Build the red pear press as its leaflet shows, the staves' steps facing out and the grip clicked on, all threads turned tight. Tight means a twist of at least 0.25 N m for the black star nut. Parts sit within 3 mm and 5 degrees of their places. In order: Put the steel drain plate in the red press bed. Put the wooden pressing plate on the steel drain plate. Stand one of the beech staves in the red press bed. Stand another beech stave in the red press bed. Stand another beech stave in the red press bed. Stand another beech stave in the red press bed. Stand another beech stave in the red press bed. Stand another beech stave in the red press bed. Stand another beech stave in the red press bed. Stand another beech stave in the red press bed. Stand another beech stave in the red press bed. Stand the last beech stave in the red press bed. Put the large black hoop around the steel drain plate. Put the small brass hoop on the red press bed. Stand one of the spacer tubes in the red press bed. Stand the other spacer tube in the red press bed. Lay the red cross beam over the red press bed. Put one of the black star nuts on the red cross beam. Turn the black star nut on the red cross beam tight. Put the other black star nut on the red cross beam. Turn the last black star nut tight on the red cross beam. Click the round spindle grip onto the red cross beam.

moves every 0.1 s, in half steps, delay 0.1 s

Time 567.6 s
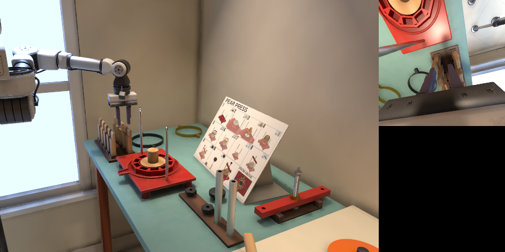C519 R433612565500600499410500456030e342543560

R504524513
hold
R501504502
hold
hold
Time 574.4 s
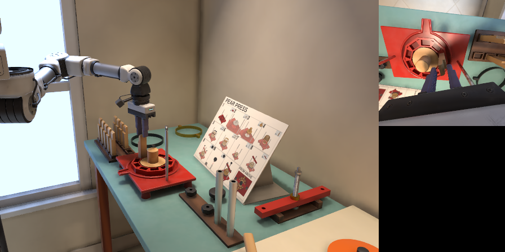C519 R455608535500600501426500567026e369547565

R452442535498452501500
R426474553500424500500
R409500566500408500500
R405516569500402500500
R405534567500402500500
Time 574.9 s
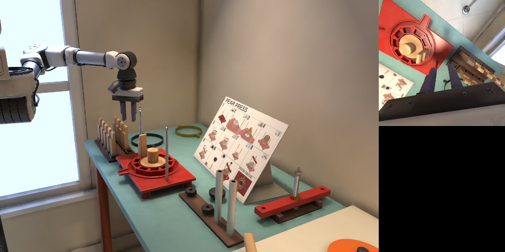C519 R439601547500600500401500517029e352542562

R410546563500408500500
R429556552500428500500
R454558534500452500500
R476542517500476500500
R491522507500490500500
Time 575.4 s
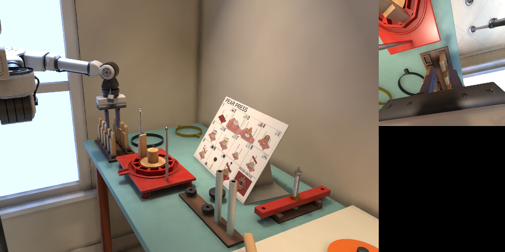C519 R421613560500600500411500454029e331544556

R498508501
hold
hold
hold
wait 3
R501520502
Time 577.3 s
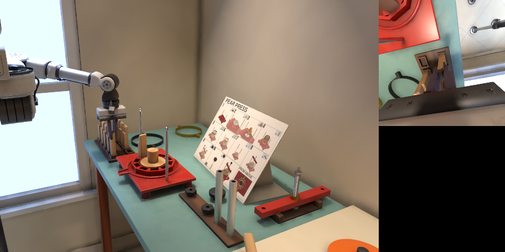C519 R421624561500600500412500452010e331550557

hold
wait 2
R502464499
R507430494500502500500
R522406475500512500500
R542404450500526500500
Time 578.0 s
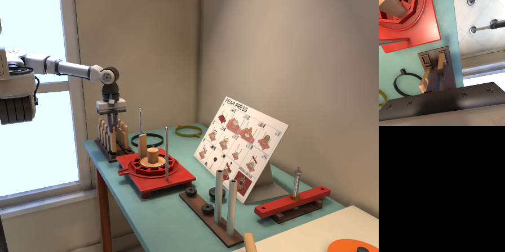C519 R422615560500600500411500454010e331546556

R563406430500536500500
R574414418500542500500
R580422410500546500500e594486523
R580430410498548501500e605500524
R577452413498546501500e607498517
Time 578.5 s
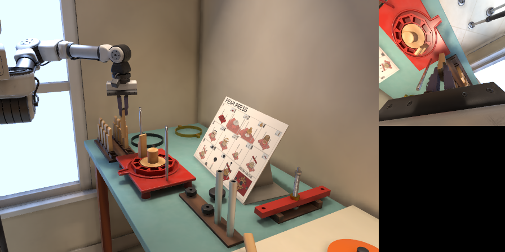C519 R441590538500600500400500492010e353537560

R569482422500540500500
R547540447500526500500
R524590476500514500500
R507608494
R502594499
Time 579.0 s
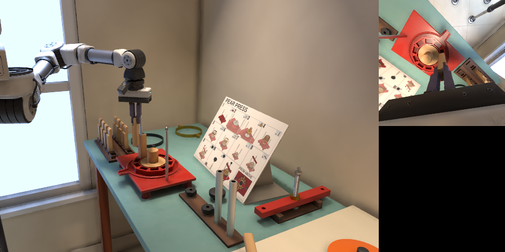C519 R452599526499600500401499513010e369539563

R500560500
R500528500
R498508501
hold
hold
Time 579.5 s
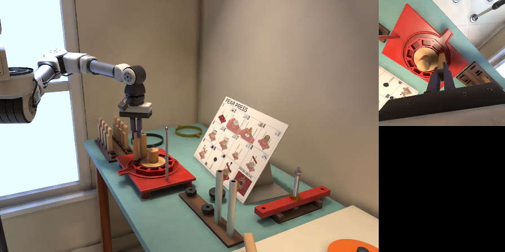C519 R452610526500600500401500513010e370546565

R500500500
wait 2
R500502500
R500506500
R500512500
R500516500
R500520500
R500522500
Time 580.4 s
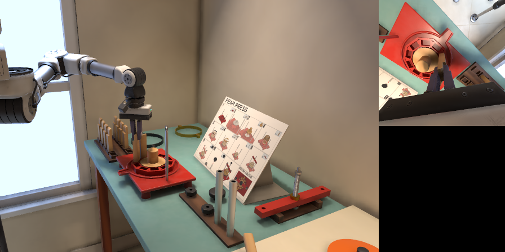C519 R452613526500600501401500513010e370547565

R500524500
R498522501
R500514500
R500506500
hold
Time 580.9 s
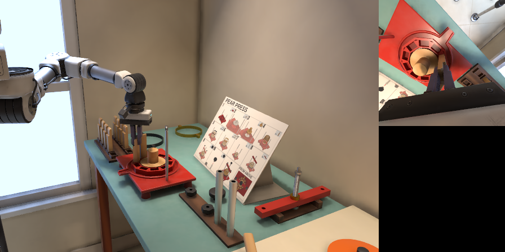C519 R451617526500600500401500513010e370549565

hold
R500506500500500500516
hold
hold
hold
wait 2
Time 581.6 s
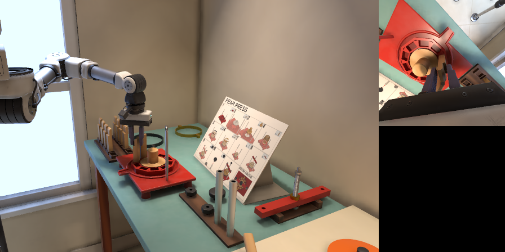C519 R452618526500600500401500513026e370549565

hold
hold
R500466500500500500504
R495432504500498500500
R474422524500490500500
R450436550500480500500
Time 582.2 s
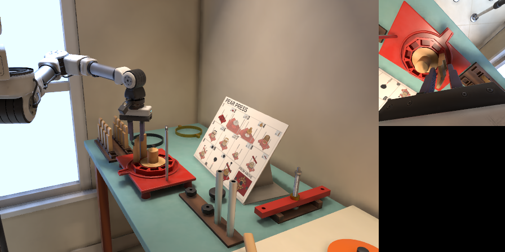C519 R451611526500600501401500513030e369546565

R430458583500468500500
R422480606500460500500
R430500624500456500500
R446514630500456500500
R464530635500458500500
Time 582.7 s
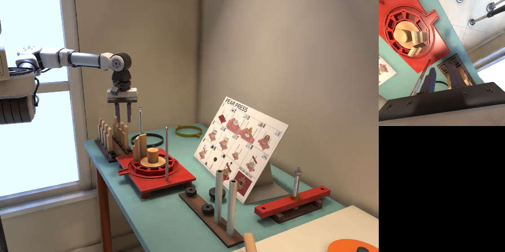C519 R435602549500600500401500484030e345543561

R479540631500460500500
R492552609500468500500
R502556579502478499500
R504542544502488499500
R503522518
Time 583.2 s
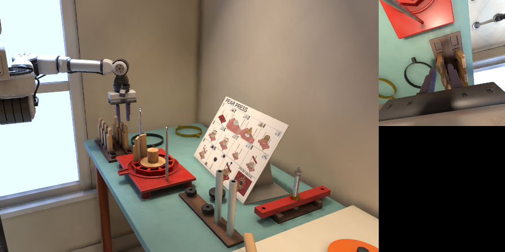C519 R430613578500600499411500454030e340550561

R503510503
R502504499
hold
hold
R502518499
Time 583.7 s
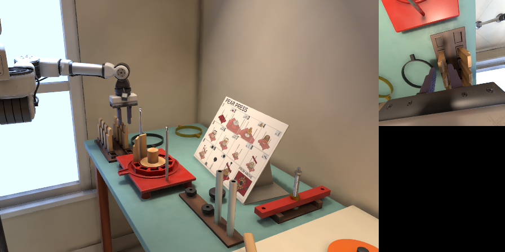C519 R430616580501600500412500452030e341552561

R504538499501498502500
R504544501
R502538501
R500522500
hold
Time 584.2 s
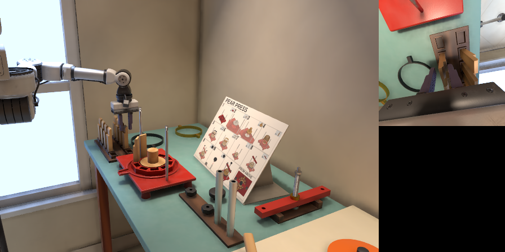C519 R431624580500600500412500452030e342555562

hold
R500500500500500500470
hold
hold
hold
hold
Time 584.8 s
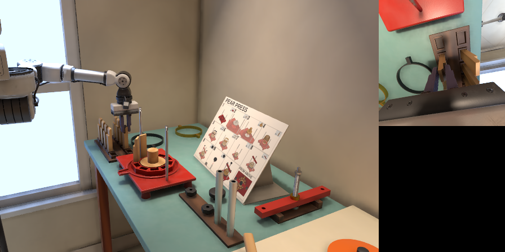C519 R431625580500600500412500452011e342556562

hold
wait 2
R500468500
R503434495
R509410474
R517404451
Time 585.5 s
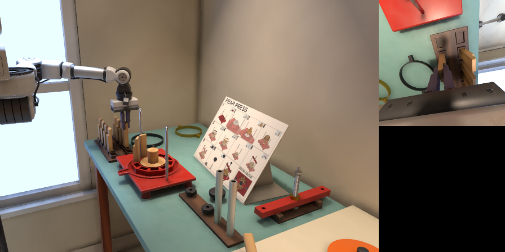C519 R431618580500600500412500452010e342553562

R527404428
R533410411
R534414403
R536418400
R538420400
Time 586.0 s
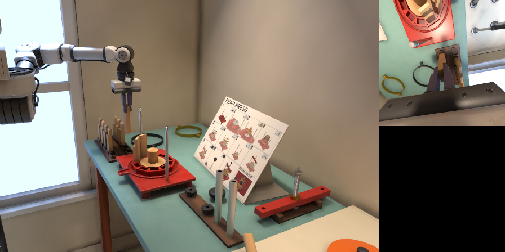C519 R437594561500600501412500452010e347539560

R539424395e553480503
R539432391e562486505
R541448388498502499500
R541476388e575490501
R539508391e581510506
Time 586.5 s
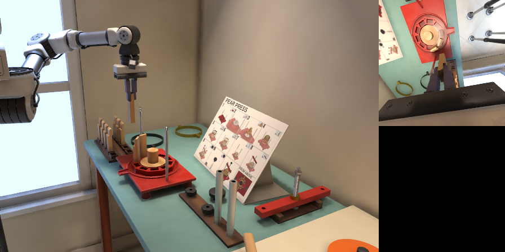C519 R447575534500600500412500452010e361530559

R529550421e561522509
R516584456
R506610484
R501622498
R501612502
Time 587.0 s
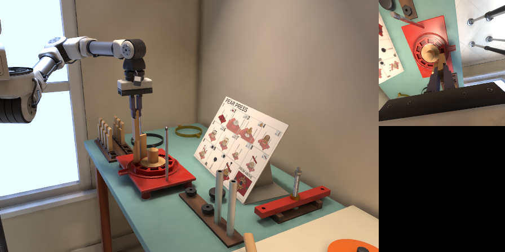C519 R453590516500600500412500452010e375536561

R498590501
R498554501
R498524501
R500508500
hold
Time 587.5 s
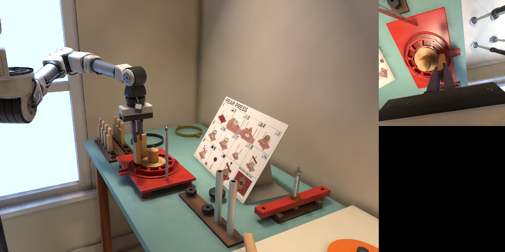C519 R453610516500600500412500452010e376545564

hold
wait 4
R499502502
R499506502
R498512501
R500516500
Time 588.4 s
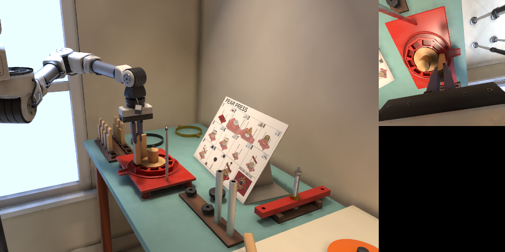C519 R453611517500600500412500452010e376545564

R500520500
R500522500
R500524500
R500522500
R500514500
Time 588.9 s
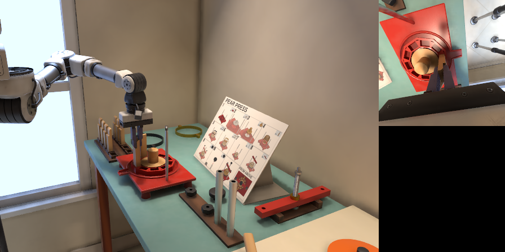C519 R453616517500600500412500452010e376547565

hold
hold
R500504500500500500516
hold
hold
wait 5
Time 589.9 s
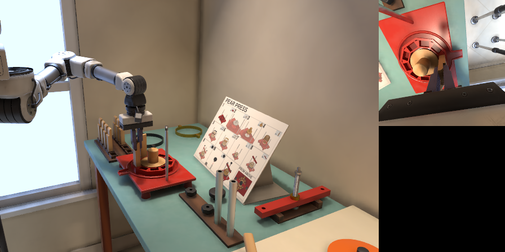C519 R453617517500600500412500452010e377548565

hold
hold
hold
hold
R499470502500500500504
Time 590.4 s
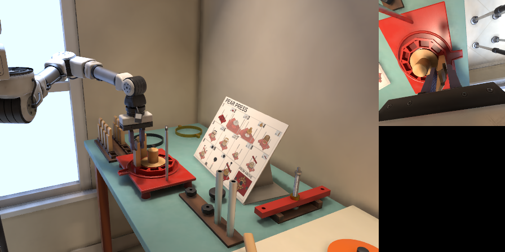C519 R453618517500600500412500452026e377548565

R495442506
R482434526
R464444550
R445462576
R432478595
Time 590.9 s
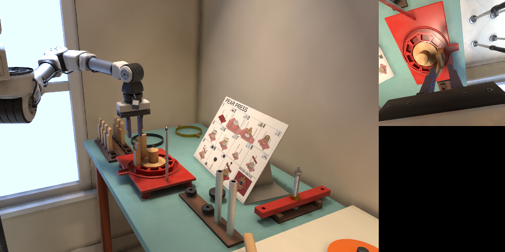C519 R449606522500600500412500452030e369543564

R425490603
R426500605
R427510602
R427518602
R427526602
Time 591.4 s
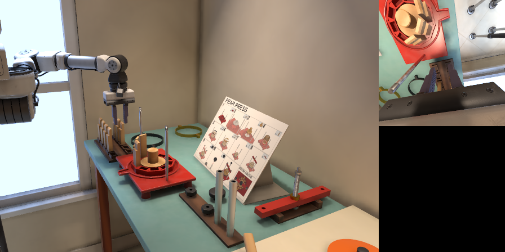C519 R431604548501600499412500452030e341547560

R430532597502498501500
R444540579
R462546555
R481536528
R493520510
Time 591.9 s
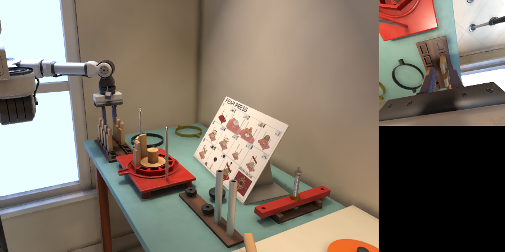C519 R415614571500600500412500452030e325556555

hold
R500502500500500500500
hold
hold
R501520502
R500538506
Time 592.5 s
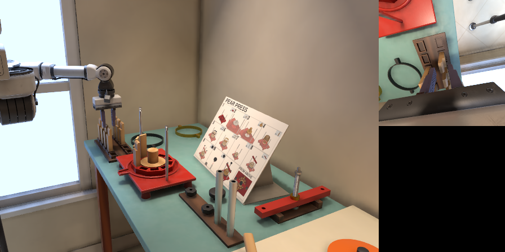C519 R415616571500600500412500452030e325556555

R502544506
R501536502
R500522500
hold
hold
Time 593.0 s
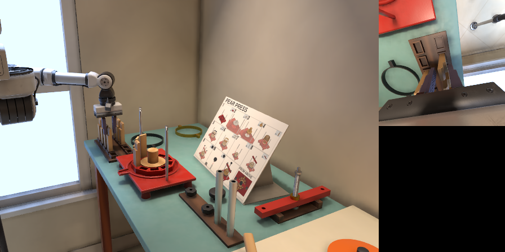C519 R415624572500600500412500452030e325560556

R500498500500500500470
hold
hold
hold
hold
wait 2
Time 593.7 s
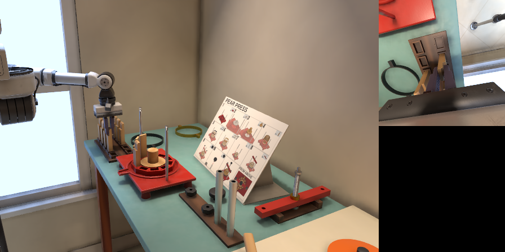C519 R415624572500600500412500452010e325560556

hold
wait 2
R499470498
R503436495
R517410479500494500500e511460501
R532402458498488501500
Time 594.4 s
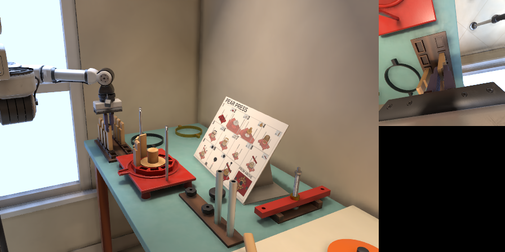C519 R415618572500600500412500452010e325557555

R547404439498482501500
R556408426500478500500
R562414418500476500500
R563416415500476500500
R563418415499476498500
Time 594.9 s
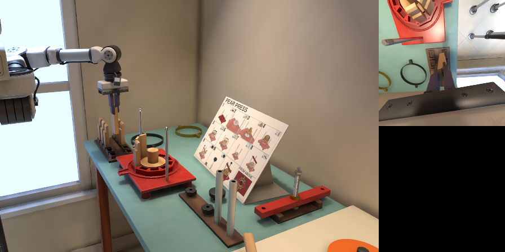C519 R427594556500600500421500438010e336542557

R562420413499476498500
R566424412498476499500e587460504
R569432407498474501500e595470506
R574458402500472500500e608484506
R575484397500470500500e616496504
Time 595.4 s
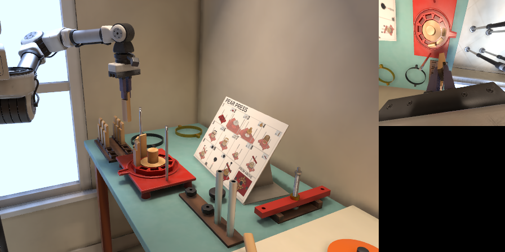C519 R443573533500600500437500422010e357529558

R570506403499472498500e610506500
R562526418499476498500e600522500
R539564449499484498500e570548511
R519600478e535560519
R505622496499498498500
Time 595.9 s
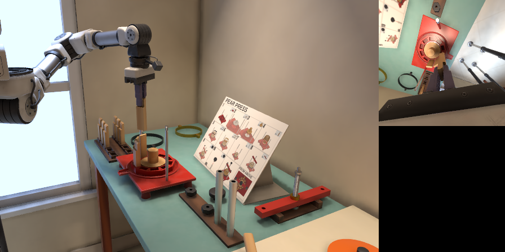C519 R459577511500600500456500410010e384532559

R500626500
R498612501
R498590501
R500556500
R500526500
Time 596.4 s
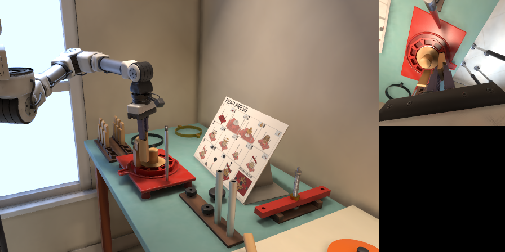C519 R460607510500600500457500410010e386546563

R500508500
hold
hold
hold
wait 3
R499502502499500502500
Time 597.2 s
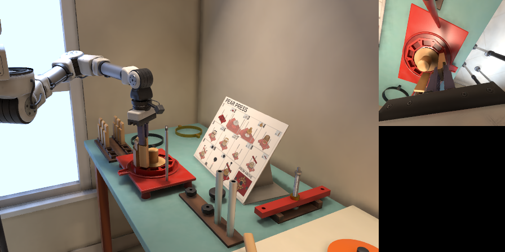C519 R460610510500600500457500410010e386547563

R497506503499500504500
R498512501
R500516500
R500520500
R500522500
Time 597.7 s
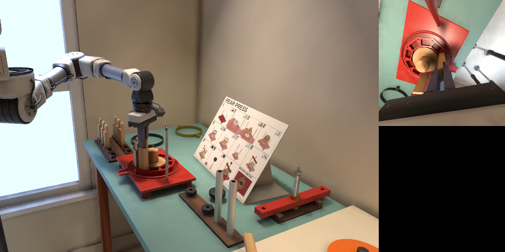C519 R460613510498600500457499410010e387548563

R500524500
R500522500
R500514500
hold
R500504500
hold
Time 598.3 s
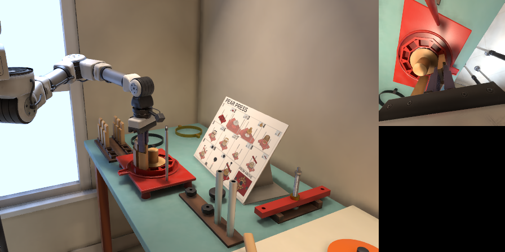C519 R460617510499600500457499410010e387551564

R500504500500500500516
hold
hold
hold
R500502500
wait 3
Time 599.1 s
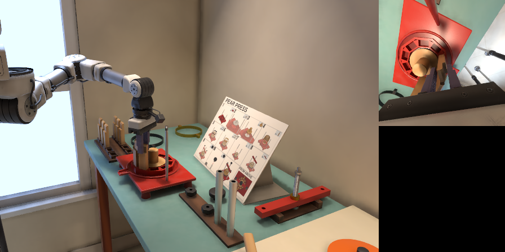C519 R460618510499600500457499410026e387551564

R497468503500500500504
R489440512500502500500
R463438538500510500500
R435458564500518500500e399500512
R420472590500522500500
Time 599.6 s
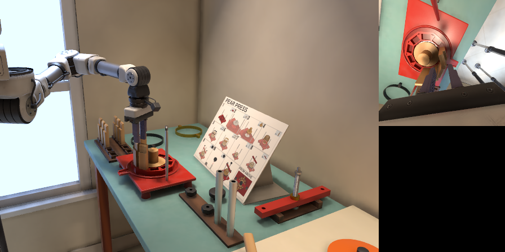C519 R455608515499600500452500412030e381547564

R417480603500526500500
R419486611501528502500
R427492617501528502500
R437500622501526502500
R445508626500526500500
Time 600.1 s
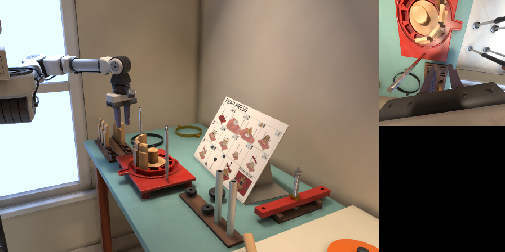C519 R435604543500600500433500426030e349551563

R454514630500528500500
R463520631500528500500
R474524634502526501500
R482526632502524501500
R490536609502522501500
